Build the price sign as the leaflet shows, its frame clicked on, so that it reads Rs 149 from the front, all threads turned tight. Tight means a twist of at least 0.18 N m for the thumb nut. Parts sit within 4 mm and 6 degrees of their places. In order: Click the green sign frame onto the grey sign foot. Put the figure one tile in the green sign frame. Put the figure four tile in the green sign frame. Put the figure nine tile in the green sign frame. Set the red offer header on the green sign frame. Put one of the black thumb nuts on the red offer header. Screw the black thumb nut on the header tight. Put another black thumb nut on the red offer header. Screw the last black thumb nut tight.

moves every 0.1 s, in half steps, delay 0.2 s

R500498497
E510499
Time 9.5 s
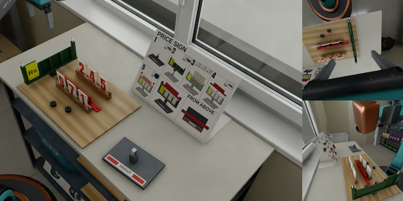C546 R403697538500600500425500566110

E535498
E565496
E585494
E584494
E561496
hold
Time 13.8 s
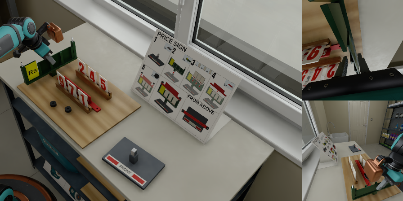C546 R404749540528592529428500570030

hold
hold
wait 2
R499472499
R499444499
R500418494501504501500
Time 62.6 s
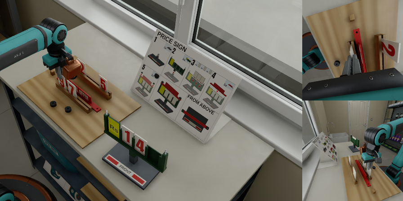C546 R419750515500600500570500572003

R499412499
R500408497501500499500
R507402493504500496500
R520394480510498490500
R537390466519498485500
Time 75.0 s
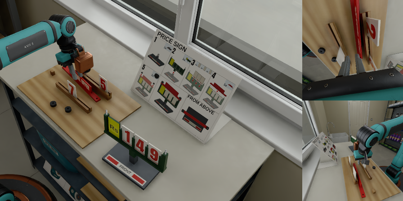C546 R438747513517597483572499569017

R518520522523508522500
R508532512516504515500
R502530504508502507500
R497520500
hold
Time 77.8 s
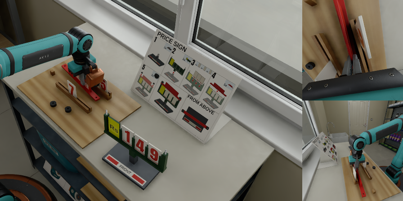C546 R442760519500600500576500565004

R500412497
R502412494501500498500
R509412487504498495500
R526414464512498489500
R544420440520496480500
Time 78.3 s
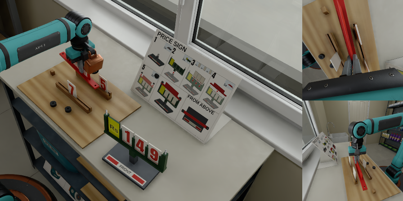C546 R443741518500600500576500565004

R557430422526496473500
R564440415528494466500
R567450413524496465500
R569456409518496465500
R569458403509498470500
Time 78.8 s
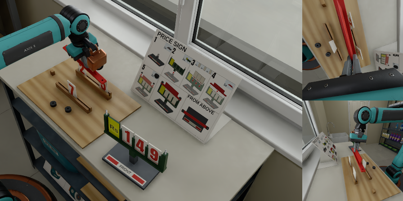C546 R452725507514598515573480566004

R571460396502498477500
R570462390494498483500
R571466388491496489500
R570468386487496490500
R571470386487498493500
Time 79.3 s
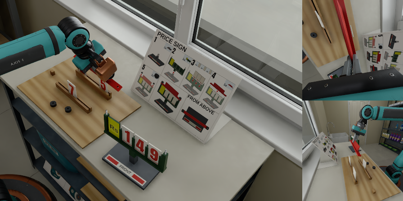C546 R467716486532592522565462566004

R571470385486498494500
R571474385486498494500
R572476385486498496500
R569478387484498500500
R563482392483498514500
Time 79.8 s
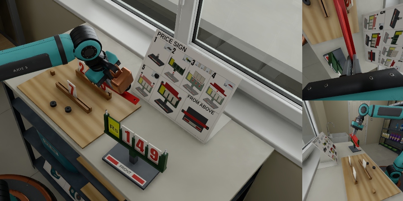C546 R483710461536592515561464571004

R555486394482496528500
R553488397483496540500
R553490397486496543500
R554494396489496540500
R554502399491494536500
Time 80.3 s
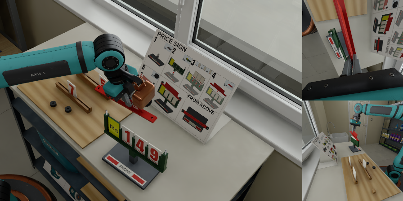C546 R496706438524597506562480576004

R540520423495496525500
R523534453497498515500
R507530479
hold
hold
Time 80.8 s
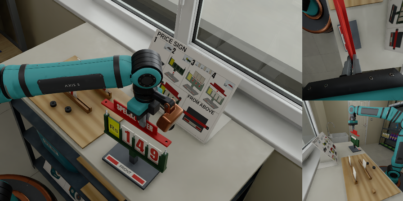C546 R507708419501600501563499578004

hold
hold
R497498500
hold
R496498501
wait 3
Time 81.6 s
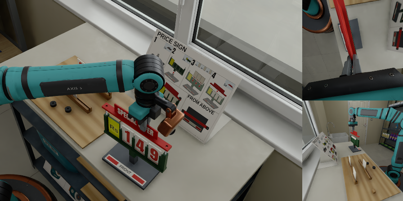C546 R507711418500600500563500578004

hold
R496502501
R496506501500498500500
R496510501
R496510501
R497510500
R497510500
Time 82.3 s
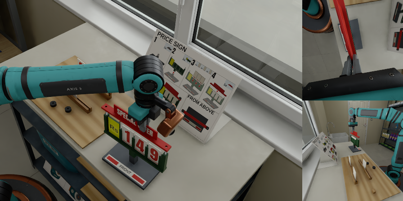C546 R507712419500600500562500579004

R497512500
R497512500
R496514501
R496512501
R496510501
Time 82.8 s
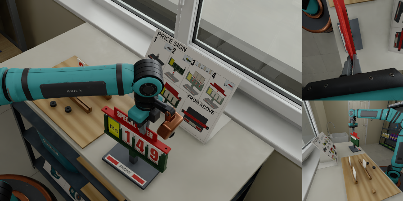C546 R507715419500600500562500579004

R496512501501500502500
R496512501
R497512500
R496510501
R496508501
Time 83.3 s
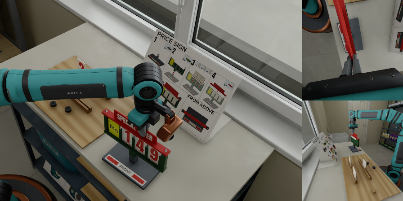C546 R507718419500600500562500579004

hold
R497496500
hold
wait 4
R496498501500500500521
hold
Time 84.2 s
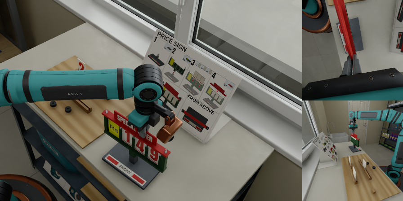C546 R507719419500600500562500579004

hold
hold
R497482500
R497454500
R489426506499498496500
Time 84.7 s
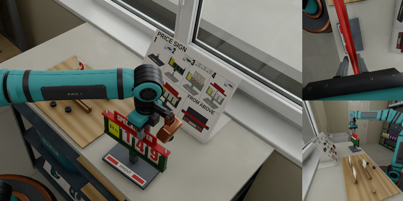C546 R506719419499600500562500579025

R476410519501496489500
R454416536501494479504
R432440555504492469500
R416470571505490461503
R410494576506490458500
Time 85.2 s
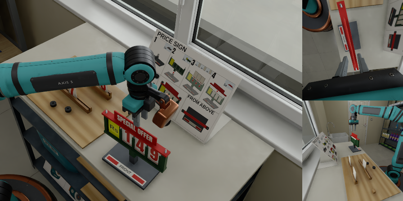C546 R502705423507600501560495580029

R407510580508490460503
R405520581509490467500
R401530580509490477500
R399536580510490489500
R397542578508488498505
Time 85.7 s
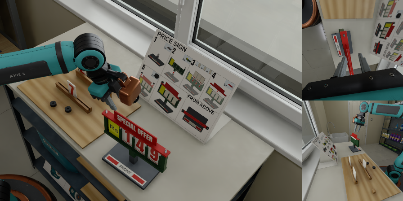C546 R483705440534594507550476583034

R399546577506488503500
R398548577506488503500
R400550576507488505500
R399554575507488505505
R400556574507488505500
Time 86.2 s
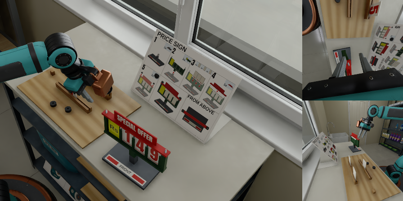C546 R461714457535593514542471586039

R400560575506488508500
R401560573505488511500
R402566570499488518500
R402568567491488525500
R403572563480488532500
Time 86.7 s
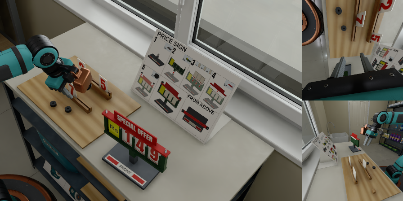C546 R440727473529594520536470588044

R404576562475490534500
R408582557474490532500
R416588550476490528500
R435586538482492521500
R459582523488494513500
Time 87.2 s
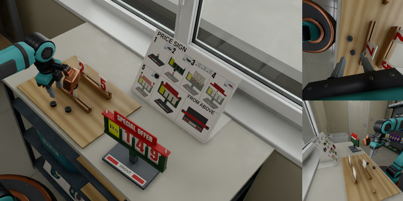C546 R420743487508599507534491594044

R480560509
R492534501
hold
R497502499
hold
